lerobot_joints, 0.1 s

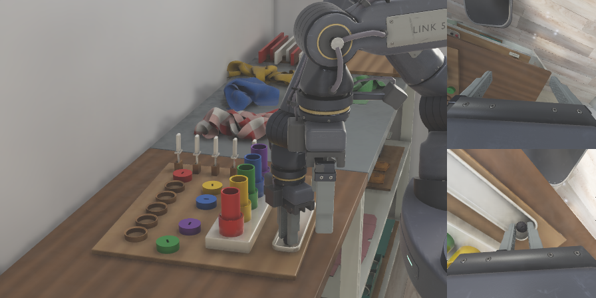R joints -26 45 -5 111 -27 34 13, 399 -55 37, 0 0 -100, -55 84 0, 21. L joints 10 -1 -3 91 -20 85 -12, 361 381 325, 0 0 -100, 0 100 0, 110. Torso joints 586. Base. Camera 415 1267 758, 8 -92 -37, -100 -7 -2
{"right_j1.pos": -26.4, "right_j2.pos": 45.0, "right_j3.pos": -5.2, "right_j4.pos": 111.4, "right_j5.pos": -26.7, "right_j6.pos": 34.4, "right_j7.pos": 12.7, "right_grip.pos": 19, "left_j1.pos": 10.0, "left_j2.pos": -0.9, "left_j3.pos": -2.9, "left_j4.pos": 91.4, "left_j5.pos": -19.6, "left_j6.pos": 85.2, "left_j7.pos": -11.9, "left_grip.pos": 100, "t1.pos": 586.2, "forward.pos": 0.0, "left.pos": 0.0, "turn_left.pos": 0.0}

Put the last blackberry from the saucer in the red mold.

{"right_j1.pos": -26.6, "right_j2.pos": 42.5, "right_j3.pos": -4.4, "right_j4.pos": 111.2, "right_j5.pos": -25.9, "right_j6.pos": 37.3, "right_j7.pos": 12.0, "right_grip.pos": 18, "left_j1.pos": 10.0, "left_j2.pos": -0.9, "left_j3.pos": -2.9, "left_j4.pos": 91.4, "left_j5.pos": -19.6, "left_j6.pos": 85.2, "left_j7.pos": -11.9, "left_grip.pos": 100, "t1.pos": 586.3, "forward.pos": 0.1, "left.pos": 0.2, "turn_left.pos": 0.0}
